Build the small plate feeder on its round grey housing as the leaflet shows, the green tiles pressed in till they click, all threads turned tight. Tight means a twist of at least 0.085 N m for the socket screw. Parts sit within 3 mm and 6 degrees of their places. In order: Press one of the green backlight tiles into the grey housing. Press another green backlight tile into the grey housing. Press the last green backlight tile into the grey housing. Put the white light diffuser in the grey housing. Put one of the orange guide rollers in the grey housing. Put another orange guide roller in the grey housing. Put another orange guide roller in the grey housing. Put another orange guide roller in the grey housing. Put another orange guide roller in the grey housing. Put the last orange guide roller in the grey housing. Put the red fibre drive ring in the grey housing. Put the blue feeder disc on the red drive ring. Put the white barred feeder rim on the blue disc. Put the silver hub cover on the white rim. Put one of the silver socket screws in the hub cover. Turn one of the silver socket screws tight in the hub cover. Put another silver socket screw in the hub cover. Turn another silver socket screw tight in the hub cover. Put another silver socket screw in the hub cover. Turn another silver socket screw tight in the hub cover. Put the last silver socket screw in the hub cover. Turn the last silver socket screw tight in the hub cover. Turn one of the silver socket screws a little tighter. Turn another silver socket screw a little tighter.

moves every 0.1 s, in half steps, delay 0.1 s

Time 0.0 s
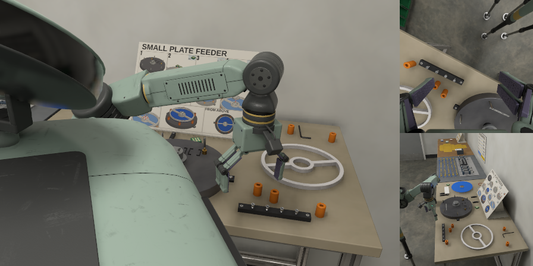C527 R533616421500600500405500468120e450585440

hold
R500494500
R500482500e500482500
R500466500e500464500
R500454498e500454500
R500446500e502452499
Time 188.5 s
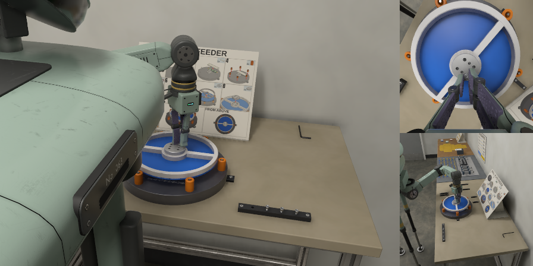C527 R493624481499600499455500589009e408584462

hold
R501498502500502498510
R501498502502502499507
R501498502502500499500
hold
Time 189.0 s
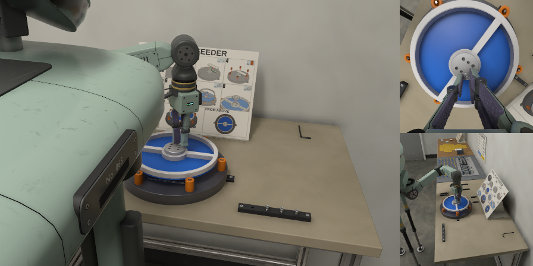C527 R494623482500600500456500590016e408584462

R500502500500476500500
R500502502500436500500
R497500503500408500500
R495498505500398500500e492462482
R493500503500396500500
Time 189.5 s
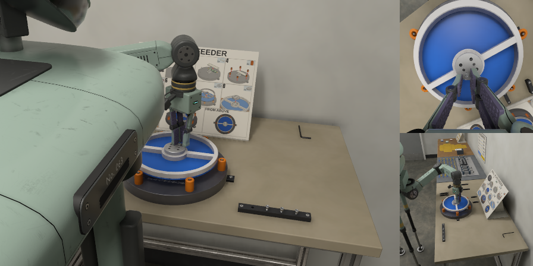C527 R493624482500600500417500556016e408580460

R494500501500398500500
R496500501500398498500e494488490
R494498501500396498500e493496494
R494500499500420500484e496502499
R498500500500460500500
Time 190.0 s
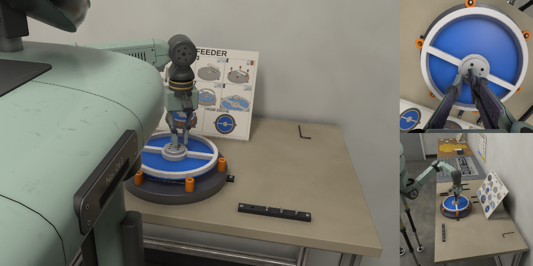C527 R491623482500600500408500460016e406574456

hold
hold
hold
hold
R504500501500524500500
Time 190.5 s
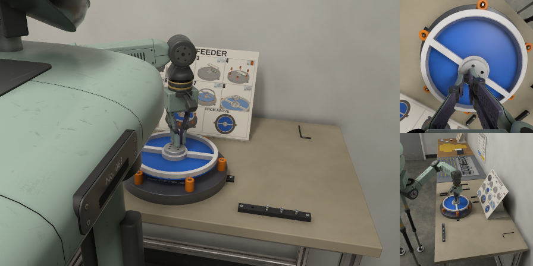C527 R491624482500600500410500456008e405574456

R506500501500566500500
R508500502500596498500
R508500502500604498500
R506500501500582500500
R504500501500540500500
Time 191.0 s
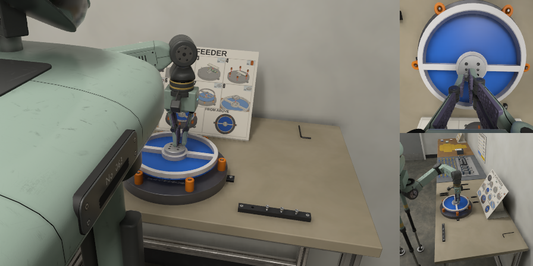C527 R492624482499600500404499527008e407582461

R502500500500512498510
R502500500500504498506
hold
hold
R500500500500500500486
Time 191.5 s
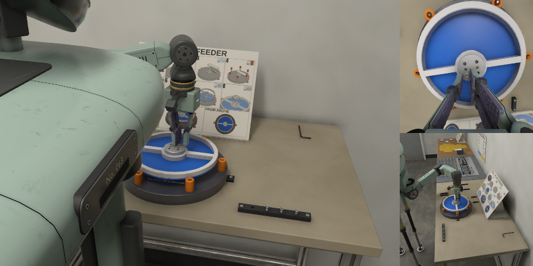C527 R493624482500600500405500532014e407583461

hold
hold
hold
hold
hold
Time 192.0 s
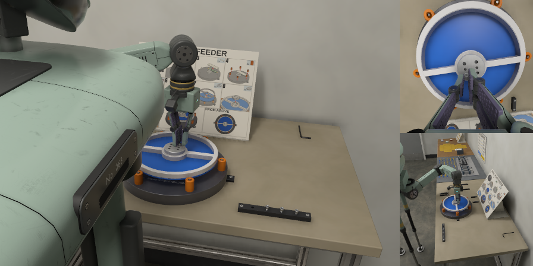C527 R493624482500600500405500532008e407583461

R502498499500524500500
R504498499500564500500e502492499
R505498497500594500500e502492499
R505498495500602500500
R503500497500582500500
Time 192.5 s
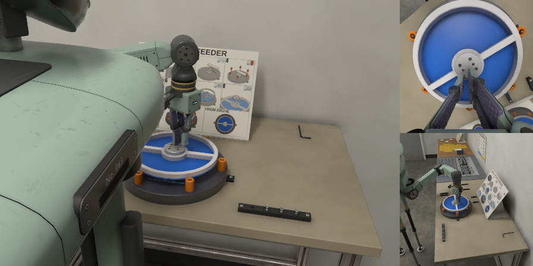C527 R493624482500600500433500574008e408582461

R500500498500540500500
hold
R500500500500502500500
hold
hold
R500500500500500500510
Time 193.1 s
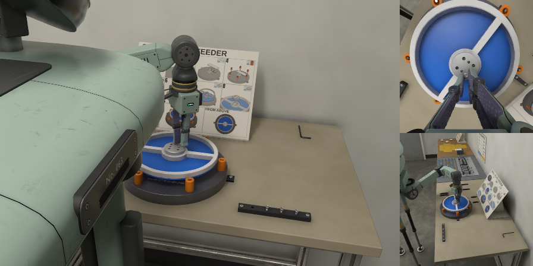C527 R494624481500600500456500590008e409585463

R498500500500500500506
hold
R500500500
R502494500
R500486500
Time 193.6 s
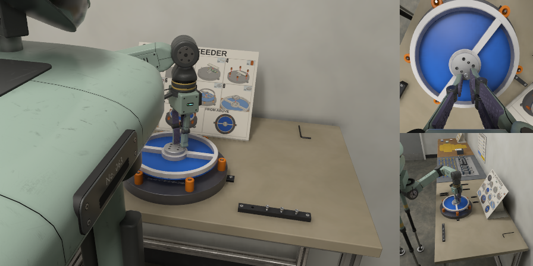C527 R494623481500600500455500590014e409585462

R503482497500494500500
R511480490500484500500
R528478478500464500500
R547472460500436500500
R562472447500414500503e543434492
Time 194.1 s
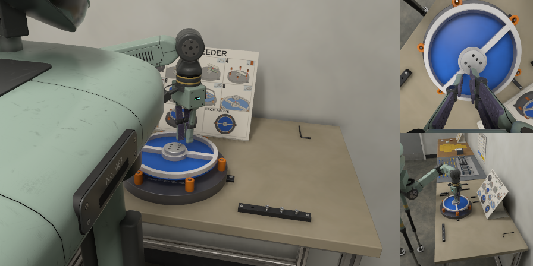C527 R499617477500600500433500574014e413578462

R570480438500402500500e551426485
R570494438498400500500e556444491
R570504438499400498500e559474504
R570512438500400498500e565504520
R570518438500400498500e569512520
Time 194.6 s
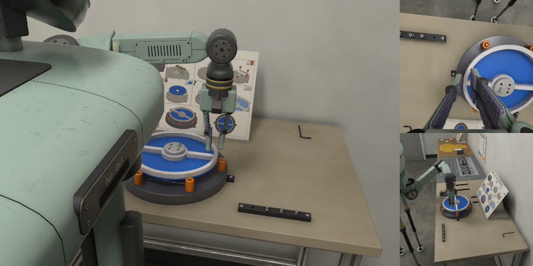C527 R519616460500600500401500490017e430567462

R570524438500400500503e572516519
R568528440500402500500e578524518
R570532438500400498503e584536520
R570536438500400498500e585540516
R563540443499406498500e577528506
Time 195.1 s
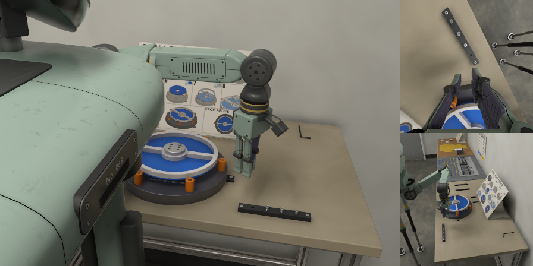C527 R536623445499600500442500419022e447572467

R547540458500430498500e559528504
R534538471500452498500e540526503
R515530487499476498500
R505520495
R500508500500498500500
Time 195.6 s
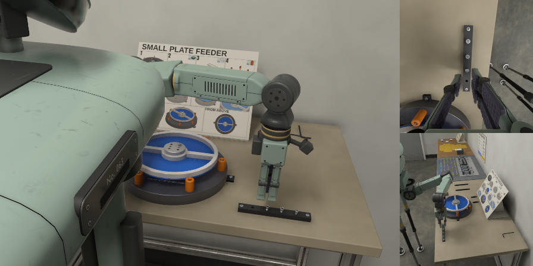C527 R546633437500600500486500401022e462579468

R500502500500500500500
hold
hold
R500506500
R500512498
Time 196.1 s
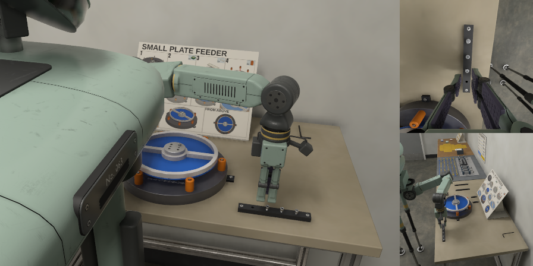C527 R546633437500600500486500401022e462579468

R499520498
R499526498
R500528500
R500522500
R500514498
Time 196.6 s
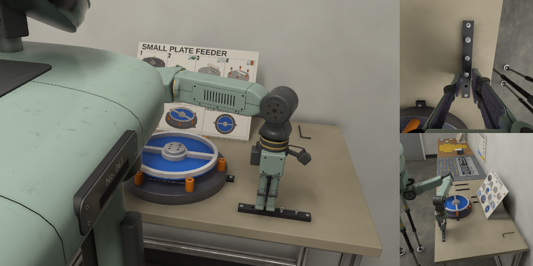C527 R546640436500600500486500401022e462582469

R500508500
R500504500
R500502500500500500484
hold
hold
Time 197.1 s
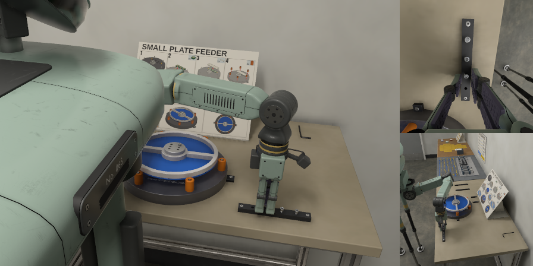C527 R546641436500600500486500401019e462582469

hold
hold
hold
R500498500
R500490500
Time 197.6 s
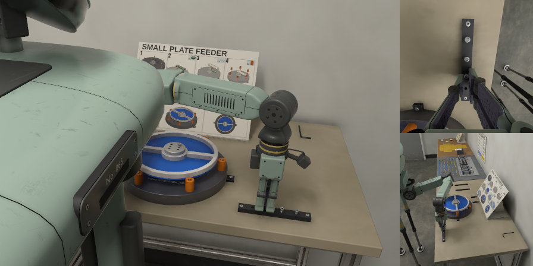C527 R546641436500600500486500401009e462582469

R498480501500498500500
R492466506500490500500
R483454510500476500500
R466450523500448500500
R449452535500424500500e440480500
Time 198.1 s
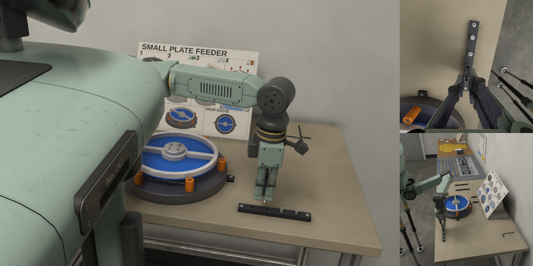C527 R542631439501600500507500400009e456576468

R436454543500410502500e430490502
R431456547500402502500e421480494
R431458547500400502500e423490494
R429462547500400502500e424490490
R429468547500398502500e423474478
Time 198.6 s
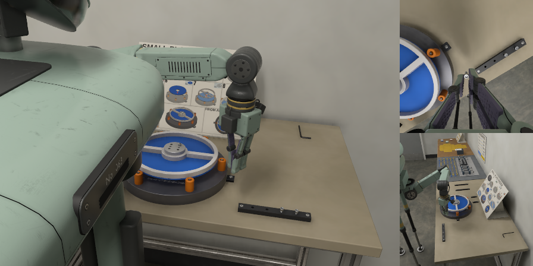C527 R525620450501600500577499437009e440573467

R431472547500400502500e427488481
R431478547500400500500e428496481
R431484547500400500500e429484471
R429488547500398502500e434496474
R430494545500398502500e438502475
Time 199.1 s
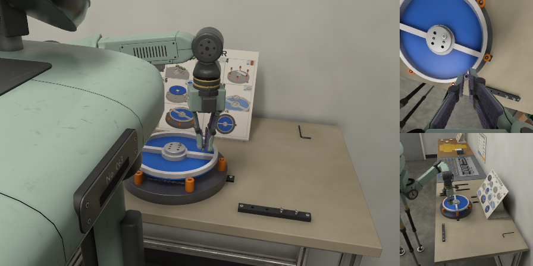C527 R506614462501600500596499527009e419570461

R431500547500400502500e438486465
R432500545500402502500e444492466
R444506538502416500500e455512481
R458516529502436500500e466512486
R475518519500462502500
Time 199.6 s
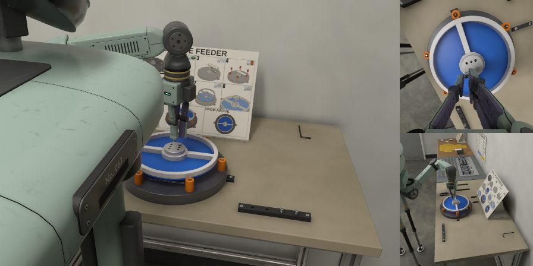C527 R489614474500600500542500591009e403570453

R490514506500484502500
R498508501
hold
hold
hold
R502508500
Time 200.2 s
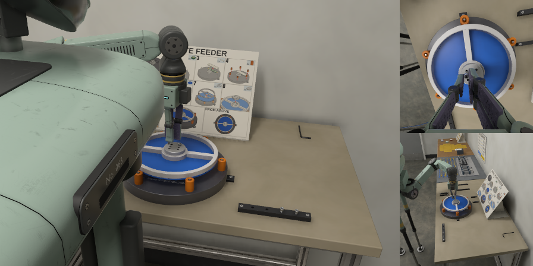C527 R486617475499600500531500595009e401571452

R501514502
R501516502
R500514500
R500514498
R500516500500500498500
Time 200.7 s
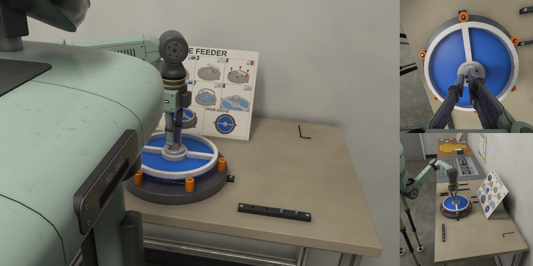C527 R487620475499600500531500595009e400572452

R500516500
R500512500
R500508500
hold
hold
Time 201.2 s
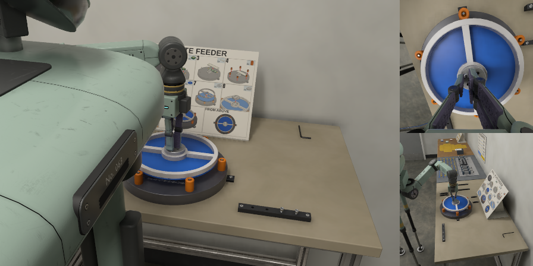C527 R486623475500600500531500595009e400573452

R498502500500548500500
R497502497500594500500
R497502497500610500500e501552523
R495502497500614500500e499536514
R494502499500616500500e497518505
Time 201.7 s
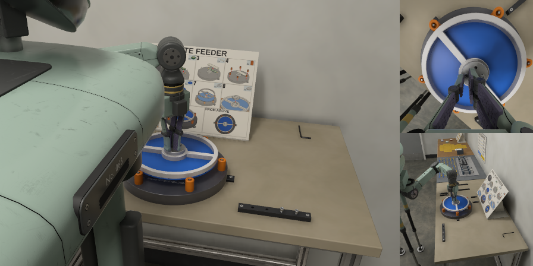C527 R486623474500600500582500557009e399580455

R494502501500616500500e497500497
R494502501500616500500e497502497
R495502503500612500500e495496495
R495502503500612500500e498508501
R497502505500612500500e498502500
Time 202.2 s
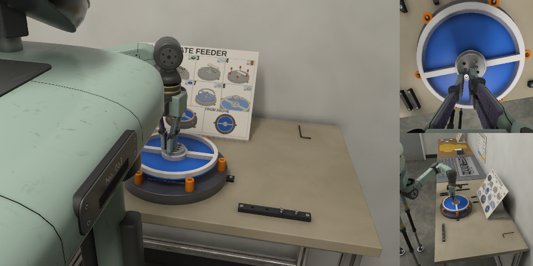C527 R484623474500600500584500446009e398582455

R497502505500614500500e499496498
R499502506500612500500e498500500
R501502506500612500500e500494498
R501502506500614500500e501504502
R503502507500612500500e503502503
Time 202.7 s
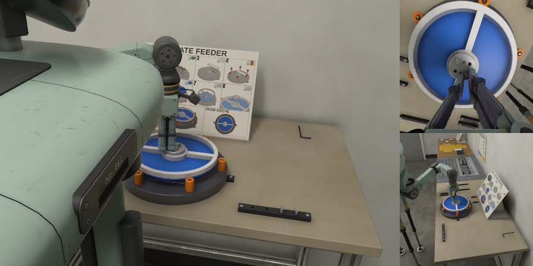C527 R483623476500600500494500400009e398582455

R503500505500614500500e503502503
R505502505500614498500e502494499
R505502503500614498500e505502503
R507500504500614500500e505498503
R508500502500612500500e508508508
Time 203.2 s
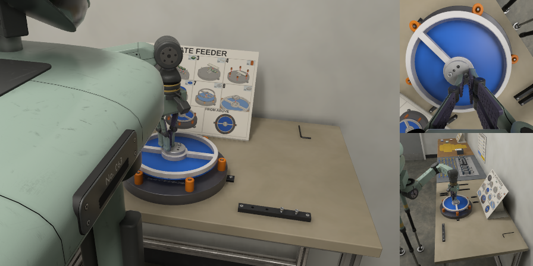C527 R484623477500600500414500448009e398582455

R506500499500612500500e505500503
R506500499500614500500e505504505
R507500497500610500500e504496501
R507500497500610500500e503506505
R505500495500610500500
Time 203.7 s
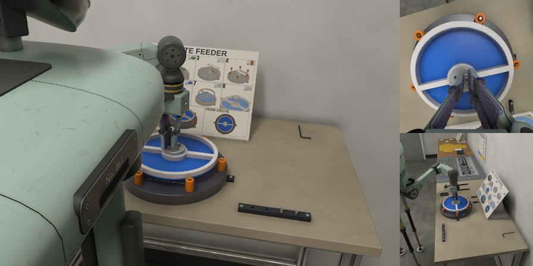C527 R486623477500600500413500549009e400582457

R503500495500606500500e503510505
R503498497498566500500e497484493
R500496498500524500500
hold
R500494500
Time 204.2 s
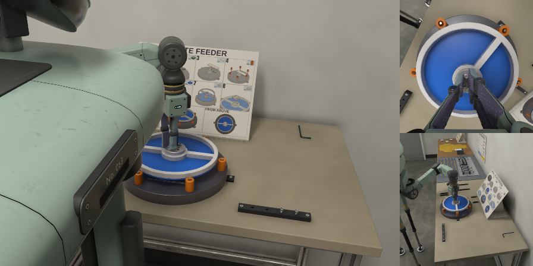C527 R486623476500600500457500590009e400583457

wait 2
R500494500500500500510
R500494500500500500507
R500496500
hold
R500504502500474500500
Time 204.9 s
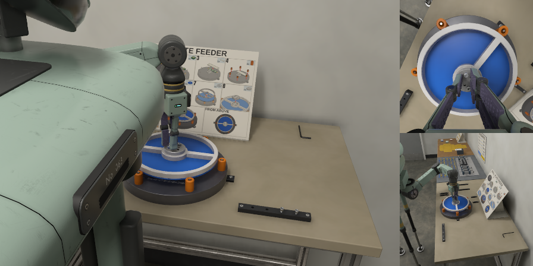C527 R486623476500600500457500590016e401583457

R497502503500426500500
R495502503500392500500
R495502503500382500500
R493500503500378500500e494470482
R493498503500378500500e493482486
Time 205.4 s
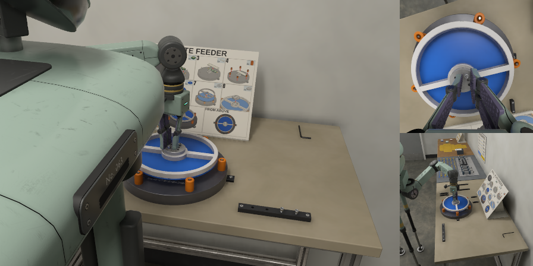C527 R486623477499600500405499532016e400576454

R492500500500380498500e493500494
R492500498500382500500e493502496
R495500497500382500500e495498497
R497500495500382500500e495500497
R497500495500380500500e496492493
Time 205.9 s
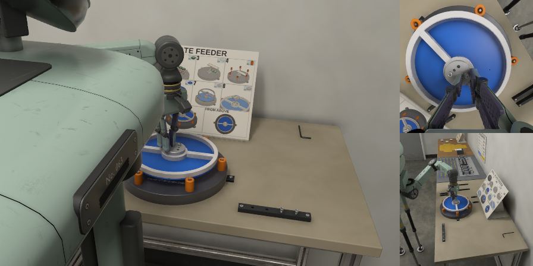C527 R484623477500600500430500428016e398573451

R497500495500378500500e495500497
R497500493500380500500e495496495
R499500494500382500500e497496495
R501500494500380500500e500504502
R504500493500384500500e502498500
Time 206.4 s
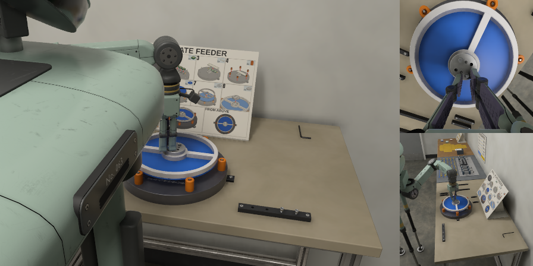C527 R483623475500600500545500411016e397573450

R505500495500380500500e502496500
R505500497500380500500e503504505
R507500497500382500500e505502505
R506500499500380500500e505502503
R506500499500380500500e504508507
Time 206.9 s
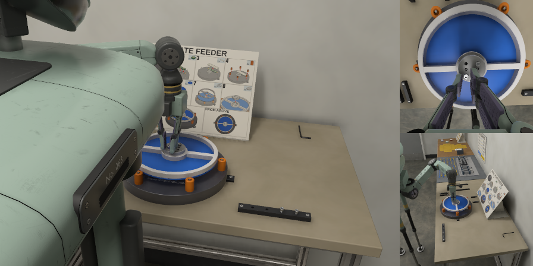C527 R485623474500600500600500490016e398573451

R506500501500380500500e504508507
R506500501500408500490e506512510
R502500500500458500500
hold
hold
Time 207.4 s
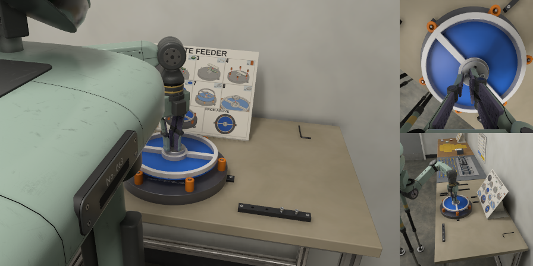C527 R486623474500600500579500562010e399575453

hold
hold
R500500500500526500496
R496500499500574500500
R494500499500608500500e499552522
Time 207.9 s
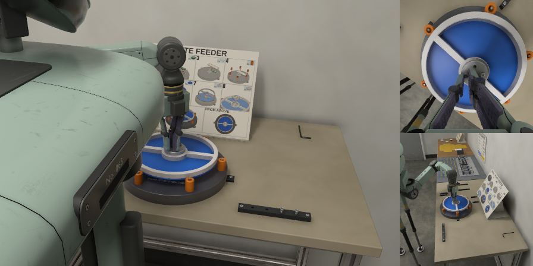C527 R486623474500600500587500549009e399576453

R494500501500618500500e498526510
R494500501500618500500e498510501
R495500503500620500500e496504499
R495500505500620500500e497498497
R497500505500620500500e496502499
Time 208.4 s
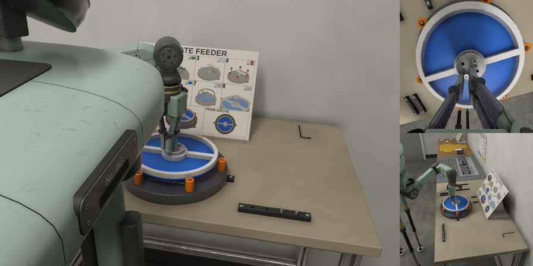C527 R484623474500600500575500434009e398582455

R497500505500616500500e497498497
R499500506500618500500e500502500
R501500506500618500500e500498500
R503500507500620500500e500498500
R503500507500618500500e502498500
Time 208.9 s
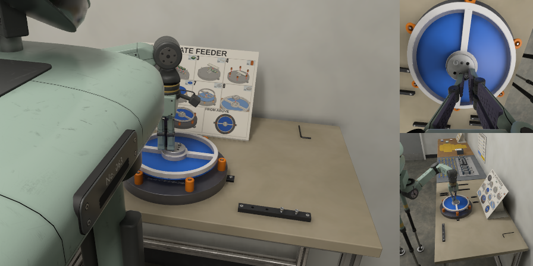C527 R483623476500600500475500403009e398582455

R505500505500618500500e502496500
R505500505500620500500e501500502
R507500504500620500500e504494501
R508500502500620500500e505506505
R508500500500620500500e503500503
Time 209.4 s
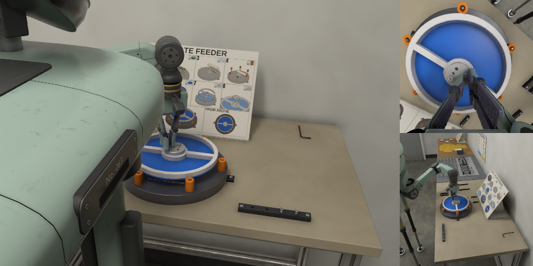C527 R484623477499600500405500470009e399581456

R506500499498618500500e503500503
R507500497498618500500e503500503
R507500497500620500500e503512507
R505500495500620498500
R503500497500590500500
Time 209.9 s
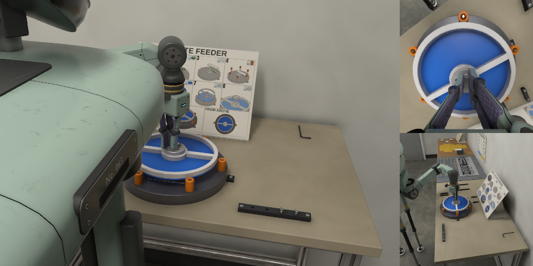C527 R486623477500600500440500580009e401585458

R502500499500544500500
R500500500500512500500
R500500500
hold
R500500500500500500510
R500500500500500500507
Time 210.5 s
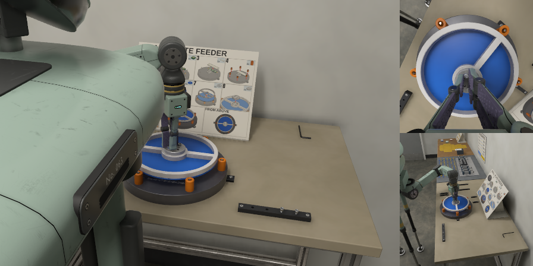C527 R486623476500600500457500590009e401587459

hold
hold
R500500502500472500500
R497498503500426500500
R495498503500392500500
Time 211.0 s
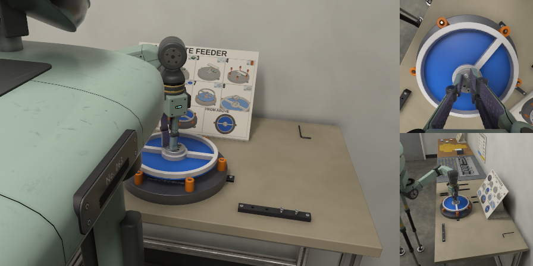C527 R486624476500600500450500586016e401586459

R495498503500382500500
R495500503500382498500e492450473
R493500503500382498500
R492500498500382500500e492478484
R492500498500380500500e493498494
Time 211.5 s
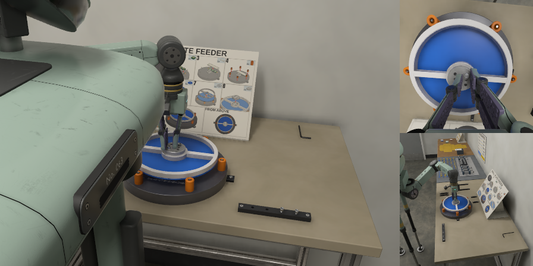C527 R485623477500600500400500498016e399574452

R494500499500380500500e495500497
R497500497500380500500e495500497
R497500493500380500500e496492493
R497500493500380500500e495500497
R497500493500380500500e497494495
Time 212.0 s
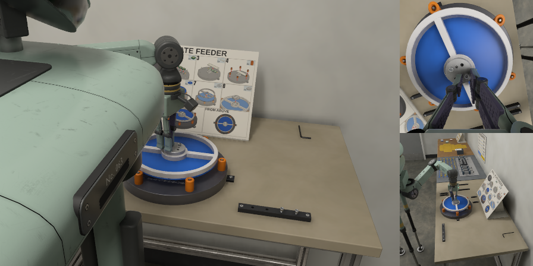C527 R483623476500600500469500405016e397573451

R499500494500382500500e499494496
R501500494500384500500e500498498
R503500495500382500500e500496498
R505500495500380500500e501500502
R505500495500380500500e503508507
